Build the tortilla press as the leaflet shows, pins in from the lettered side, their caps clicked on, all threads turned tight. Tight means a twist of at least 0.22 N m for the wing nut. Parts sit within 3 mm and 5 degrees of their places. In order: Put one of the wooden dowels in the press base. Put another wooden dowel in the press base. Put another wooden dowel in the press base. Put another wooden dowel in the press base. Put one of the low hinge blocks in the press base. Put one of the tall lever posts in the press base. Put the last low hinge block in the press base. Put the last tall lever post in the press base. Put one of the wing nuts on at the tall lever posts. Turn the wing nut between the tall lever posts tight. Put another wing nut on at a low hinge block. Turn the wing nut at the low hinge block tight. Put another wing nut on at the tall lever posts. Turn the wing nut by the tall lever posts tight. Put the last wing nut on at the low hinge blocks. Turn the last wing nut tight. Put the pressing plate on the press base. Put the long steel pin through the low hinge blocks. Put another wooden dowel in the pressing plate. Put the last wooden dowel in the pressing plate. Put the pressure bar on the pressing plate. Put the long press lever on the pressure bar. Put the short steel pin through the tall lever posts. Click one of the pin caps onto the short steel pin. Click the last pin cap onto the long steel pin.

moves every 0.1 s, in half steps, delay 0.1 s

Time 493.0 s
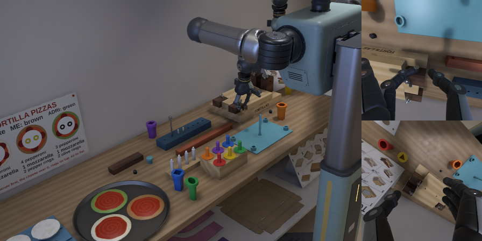C528 R613653729500600500486500401090t500446645i523553646m500553646r477553647e684567711 L561706674497597523426513434026t500522645i523398629m500479647r477398629e513596621

B499495500
B498486500
B496475500
B494465500
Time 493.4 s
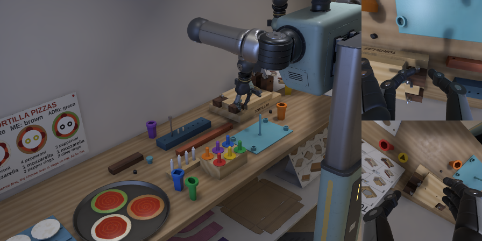C528 R615653730500600500486500401090t500446645i523553646m500553646r477553647e689567714 L564707676497597523426514434026t500522645i523398629m500479647r477398629e518596624

B493457500
B492450500
B491445500
B490442500
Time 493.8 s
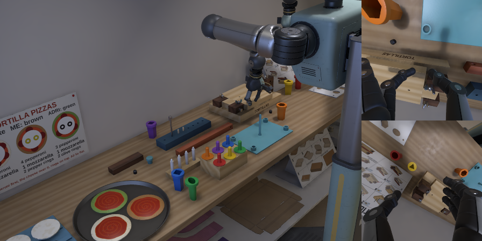C528 R636653744500600500486500401090t500446645i523553646m500553646r477553647e707567725 L584707689497597523426513434026t500522645i523398629m500479647r477398629e536596635

B490441500
B491442500
B491445500
B492450500
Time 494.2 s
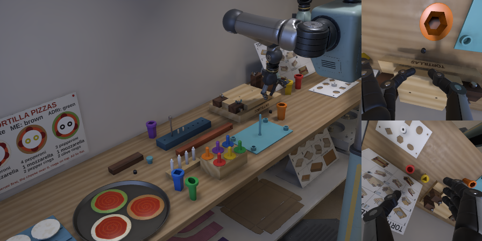C528 R658653758500600500486500401090t500446645i523553646m500553646r477553647e728567739 L606707703497597523426513434026t500522645i523398629m500479647r477398629e557596649

L496498495 B493455500
B494463500
B495471500
B497481500
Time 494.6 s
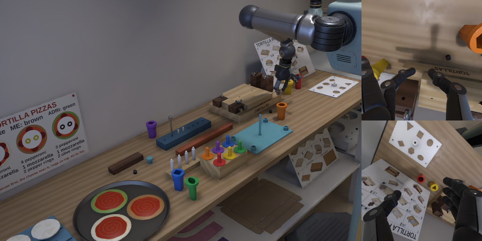C528 R671653766500600500486500401090t500446645i523553646m500553646r477553647e742567748 L619706711497597523426513434026t500522645i523398629m500479647r477398629e571596658

B498491500
hold
hold
hold
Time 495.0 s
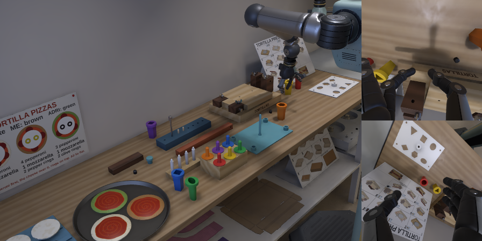C528 R674653768500600500486500401090t500446645i523553646m500553646r477553647e744567750 L622706713497597523426513434026t500522645i523398629m500479647r477398629e573596659

hold
hold
hold
hold
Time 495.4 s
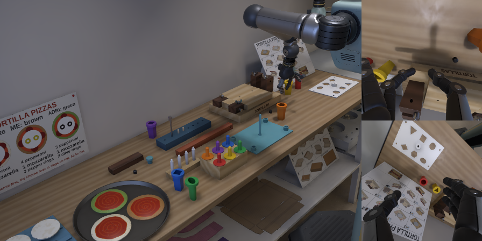C528 R674653768500600500486500401090t500446645i523553646m500553646r477553647e745567749 L622706713497597523426513434026t500522645i523398629m500479647r477398629e574596659

hold
hold
L493474493t500499500m500501500
L483452489500498500500t500497499m500504499
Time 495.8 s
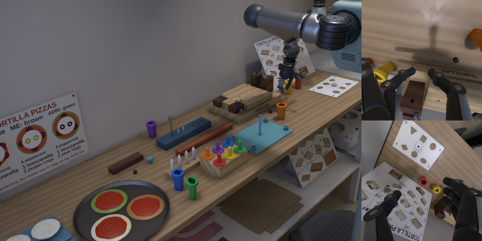C528 R674653767500600500486500401090t500446645i523553646m500553646r477553647e744567750 L622706712497597523426513434026t500522645i523398629m500479647r477398629e573595658

L457452478498488499500t500494498i500502502m500509497r500502502
L427464465497476498500t500499500i500500499m500502500r500500499
L411476457497470498500m500498501e453480441
L406486453497468498500r500498498e455484438
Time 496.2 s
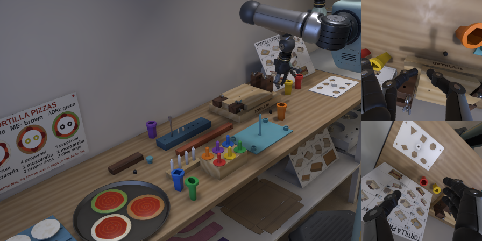C528 R674653768500600500486500401090t500446645i523553646m500553646r477553647e744567750 L610697708495598521434513426018t500519644i523399631m500484646r477399631e564589648

L403494454497466498500i500498498r500498498e459492439
L406496453497466498500i500498498
L407496456497466498500
L407500456497466498500
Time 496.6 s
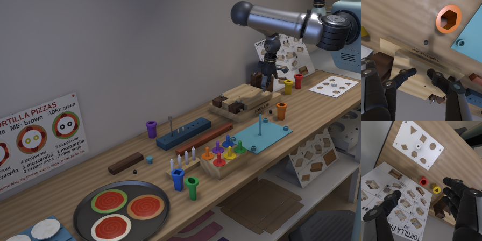C528 R674653768500600500486500401090t500446645i523553646m500553646r477553647e745567749 L590696698492598517455512411021t500520645i523402633m500481647r477401632e555588633

L403502454497466498500i500498498e474498439
L404502452497466498500r500497498
L405500455498466496500
L408502454498466496500i500497498r500496496
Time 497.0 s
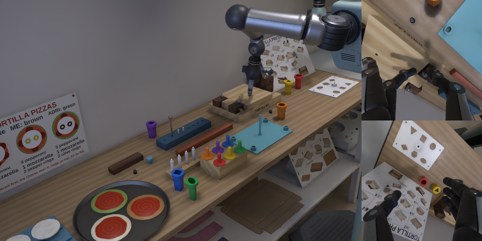C528 R674653768500600500486500401090t500446645i523553646m500553646r477553647e745567749 L569696689491599512480510403022t500520645i523404635m500481647r477400632e549588619

L406502453498466496500
L406504453498468496500i500496497r500498498e490506454
L407504456498468496500i500495496e492506461
L407504456499466497500e495504465
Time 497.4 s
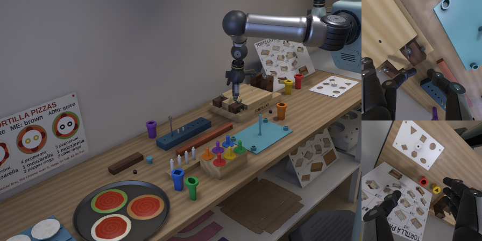C528 R674653767500600500486500401090t500446645i523553646m500553646r477553647e745567749 L548697679492599508505509401022t500520645i523400632m500481647r477397629e546590607

L407504456499466497500
L405504455499466497500
L406506453498466496500
L408508454499468497500
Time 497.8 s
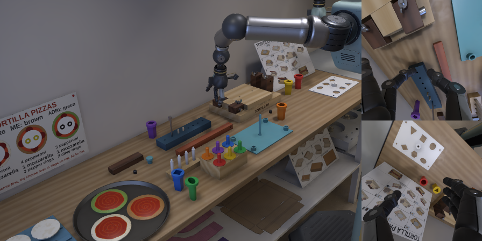C528 R674653767500600500486500401090t500446645i523553646m500553646r477553647e745567749 L527698670493600506531507405022t500520645i523398629m500481647r477397629e545592600

L407508456501466496500
L409510456501466496500e499516509
L408512454501468498500e500522514
L408518457501468498500e499538523
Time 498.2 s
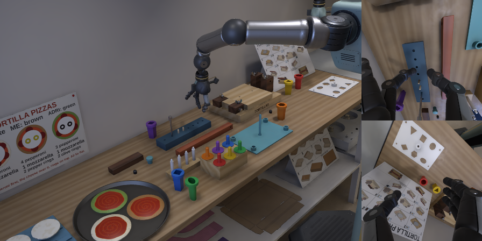C528 R674653767500600500486500401090t500446645i523553646m500553646r477553647e745567750 L507701660496600504554506416022t500520645i523397629m500481647r477397629e545596600

L414530459501476498500e501544537
L425538464500486500500
L454538476
L483534489
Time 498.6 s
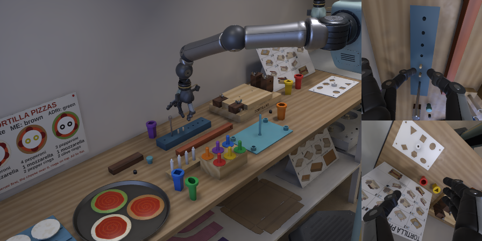C528 R674653767500600500486500401090t500446645i523553646m500553646r477553647e745567749 L489708652497600504567505426022t500520645i523397629m500481647r477397629e546605608

L498520496
L501508498
L504502498
L504502498
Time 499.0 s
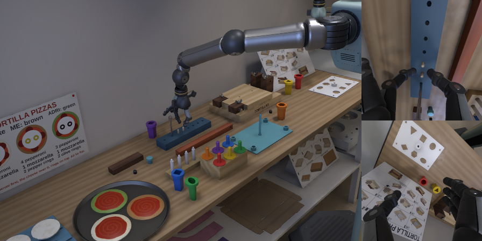C528 R674653767500600500486500401090t500446645i523553646m500553646r477553647e745567749 L488713652496600504567505426022t500520645i523397629m500481647r477397629e546607609

hold
hold
hold
hold
hold
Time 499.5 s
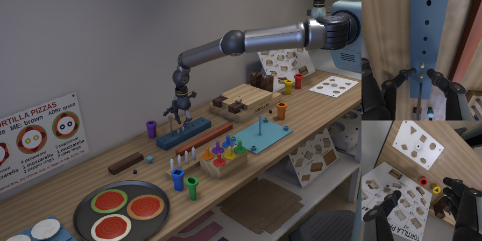C528 R674653767500600500486500401090t500446645i523553646m500553646r477553647e745567749 L488713652496600504567505426022t500520645i523397629m500481647r477397629e546608609

hold
L504496501
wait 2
L504498498
hold
L504500498
L506512499
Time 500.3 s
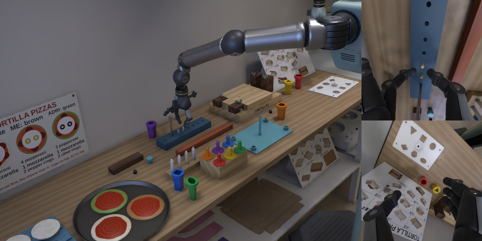C528 R674653767500600500486500401090t500446645i523553646m500553646r477553647e745567749 L488713652496600504567505426022t500520645i523397629m500481647r477397629e546607609

L507526500
L504526501
L504518498
L503510499
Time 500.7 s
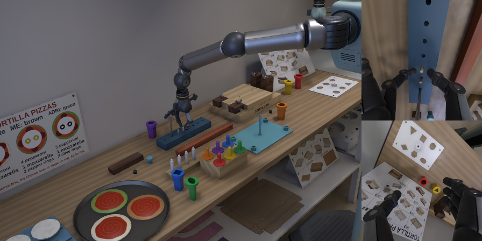C528 R674653767500600500486500401090t500446645i523553646m500553646r477553647e745567749 L489718652496600504567505426022t500520645i523397629m500481647r477397629e547611610

L504506498
L504502498
hold
hold
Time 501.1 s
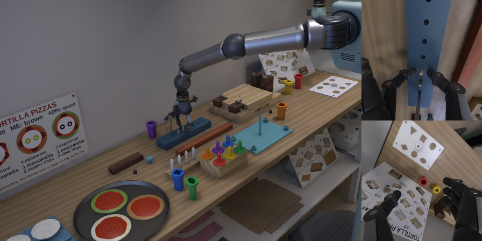C528 R674653767500600500486500401090t500446645i523553646m500553646r477553647e745567749 L489719652496600504567505426022t500520645i523397629m500481647r477397629e547612611

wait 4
L501498498
hold
hold
L501498498
hold
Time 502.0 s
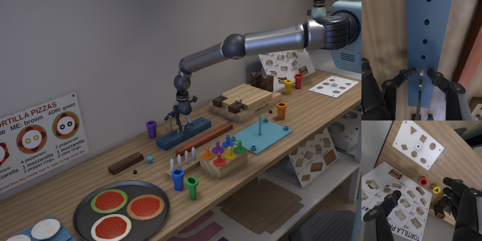C528 R674653767500600500486500401090t500446645i523553646m500553646r477553647e745567749 L489719652496600504567505426022t500520645i523397629m500481647r477397629e547612611

hold
Lt500499500m500502500
Lt500495500m500505500
hold
Lt500495500m500505500
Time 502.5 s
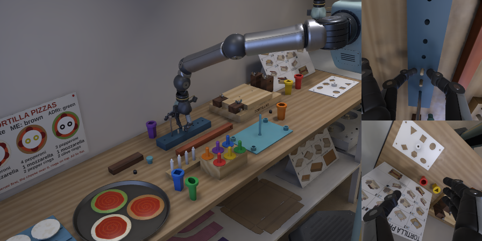C528 R674653767500600500486500401090t500446645i523553646m500553646r477553647e745567749 L488719652496600504567505426015t500517645i523397629m500485647r477397629e547612611

Lt500495500m500505500
Lt500495500m500505500
Lt500495500m500505500
Lt500495500m500505500
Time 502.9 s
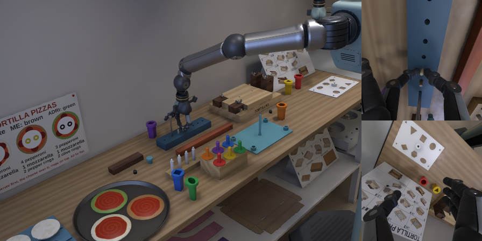C528 R674653767500600500486500401090t500446645i523553646m500553646r477553647e745567749 L488720652496600504567505426006t500513645i523397629m500489647r477397629e547612611

Lt500498499m500504498r500501501
Lt500496498i500503503m500509496r500504504
Lt500495497i500506505m500511495r500506505
Lt500493497i500506505r500506505
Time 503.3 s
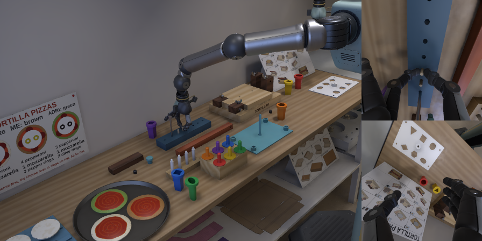C528 R674653767500600500486500401090t500446645i523553646m500553646r477553647e745567749 L488720652496600504567505426004t500512645i523400631m500491647r477400632e547612611

Li500506505r500506505
Li500506505r500506505
L504496498i500506505r500507505
L504490498i500506504
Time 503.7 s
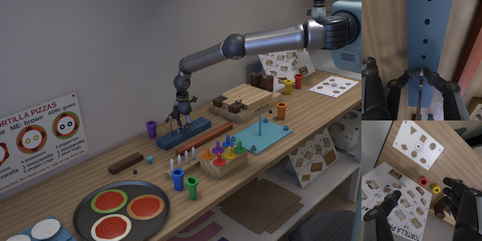C528 R674653767500600500486500401090t500446645i523553646m500553646r477553647e745567749 L489719652496600504567505426003t500512645i523407637m500491647r477408638e547612611

L502484497
L502476497i500503502r500504503
L504474498i500504503r500505503
L504478498r500504502
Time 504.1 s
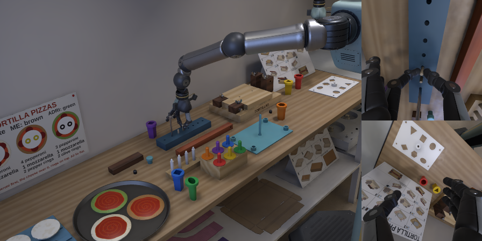C528 R674653767500600500486500401090t500446645i523553646m500553646r477553647e745567749 L488715652496600504567506426003t500512645i523412640m500491647r477413641e546609609

L503486499i500501501r500501500
L503492499i500498499r500501501
Lr500503502
Lr500503501
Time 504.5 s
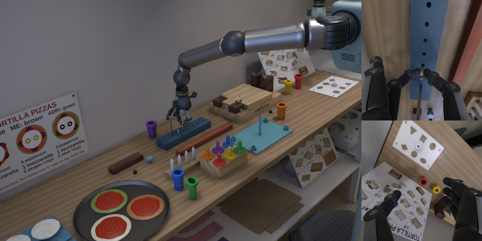C528 R674653767500600500486500401090t500446645i523553646m500553646r477553647e745567749 L488714653496600504567506426003t500512645i523412641m500491647r477416643e546608609

Lr500498499
Lr500499499
Lr500501500
L506494499r500500499
L514478507r500502501
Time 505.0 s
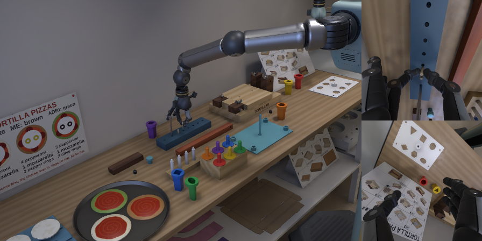C528 R674653767500600500486500401090t500446645i523553646m500553646r477553647e745567749 L489713653496600504567505426003t500512645i523411640m500491647r477417643e546608608

L528464519r500504502
L552462540
L573470557e499474504
L583478566e502478516
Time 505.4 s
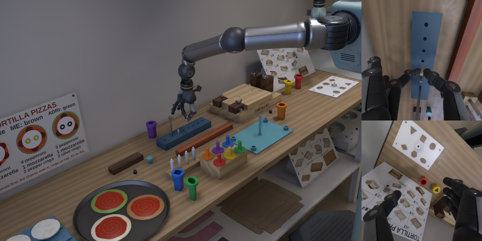C528 R674653767500600500486500401090t500446645i523553646m500553646r477553647e745567749 L501706662496600504566506425003t500512645i523411640m500491647r477420645e545602606

L585482567502500501500
L587484568
L585486567
L585488567
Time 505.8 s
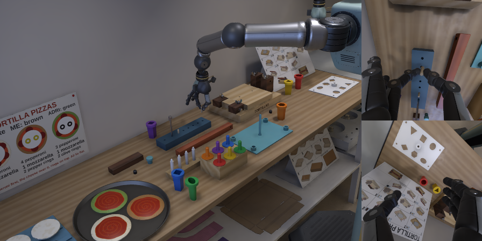C528 R674653767500600500486500401090t500446645i523553646m500553646r477553647e745568749 L517703675495600504566507426003t500512645i523411640m500491647r477421645e546600609

L585488567500502500500e509494552
L583488566e511494556
L585490567502500501500e515498556
L586492565502500501500e518504558
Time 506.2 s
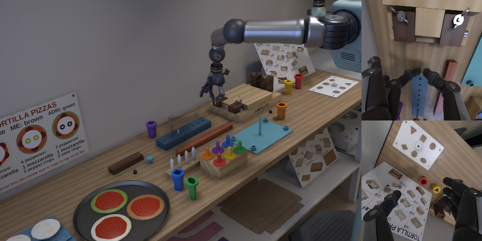C528 R674653767500600500486500401090t500446645i523553646m500553646r477553647e745567750 L535701690494600505566507425003t500512645i523411640m500491647r477421645e548599620

L583488566e522502563
L585490567e527500571
L583492566501502503500
L582492568
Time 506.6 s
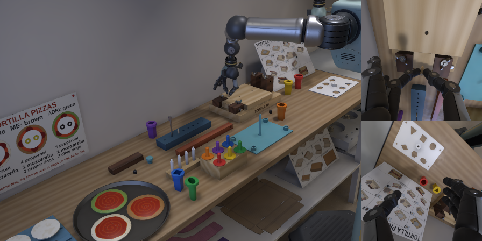C528 R674653768500600500486500401090t500446645i523553646m500553646r477553647e745566750 L553699705493600505565509425003t500512645i523411640m500491647r477421645e554599634

L585494567
L583494566
L583496566502500501500e553504575
L581502562e559502574
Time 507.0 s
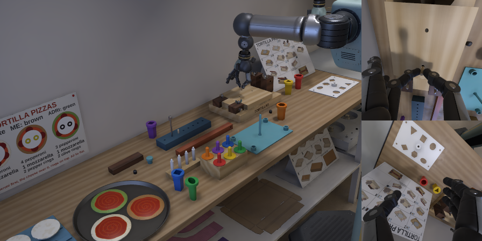C528 R674653768500600500486500401090t500446645i523553646m500553646r477553647e745567750 L571699720492600505565509425003t500512645i523411640m500491647r477421645e564601649

L575506558e559512569
L551514539
L527520518
L508516503
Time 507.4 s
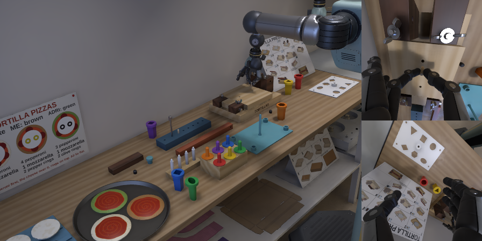C528 R674653768500600500486500401090t500446645i523553646m500553646r477553647e745567749 L583702730492600505565509425003t500512645i523411640m500491647r477421645e573603659

L499510497
hold
hold
L502498497
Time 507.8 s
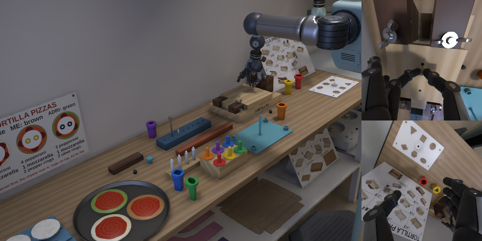C528 R674653767500600500486500401090t500446645i523553646m500553646r477553647e745567749 L583703730492600505565509425003t500512645i523411640m500491647r477421645e574604659

hold
hold
hold
hold
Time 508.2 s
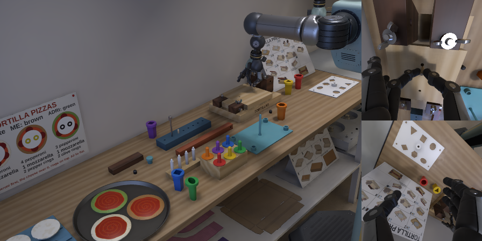C528 R674653768500600500486500401090t500446645i523553646m500553646r477553647e745567749 L583703730492600505565509425003t500512645i523411640m500491647r477421645e574604659

hold
hold
L498500496
hold
L499498494499500502500
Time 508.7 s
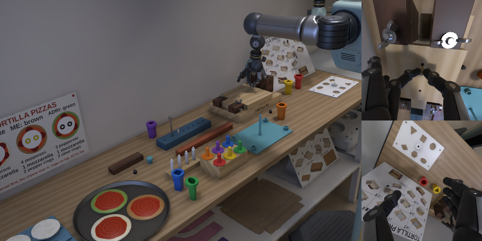C528 R674653768500600500486500401090t500446645i523553646m500553646r477553647e745567749 L583704730492600505565509425003t500512645i523411640m500491647r477421645e573604659

L501498496
hold
hold
L499504497
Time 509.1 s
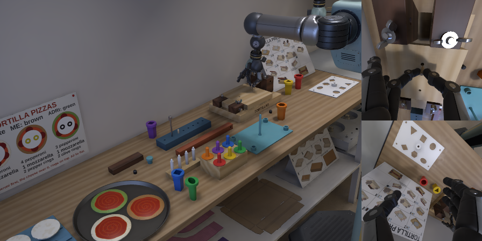C528 R674653768500600500486500401090t500446645i523553646m500553646r477553647e745567749 L583704730491599505565509424003t500512645i523411640m500491647r477421645e574604660

L500508500
L500508500
L501506498
L501504498
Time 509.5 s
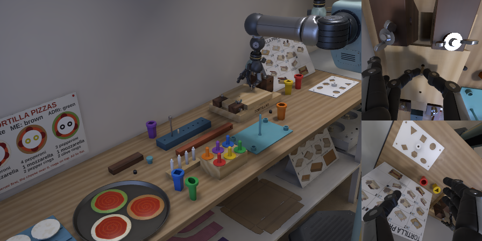C528 R674653768500600500486500401090t500446645i523553646m500553646r477553647e745567749 L583705731491599505565509424003t500512645i523411640m500491647r477421645e575606660

hold
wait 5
L501500496
L501502496
L501504496
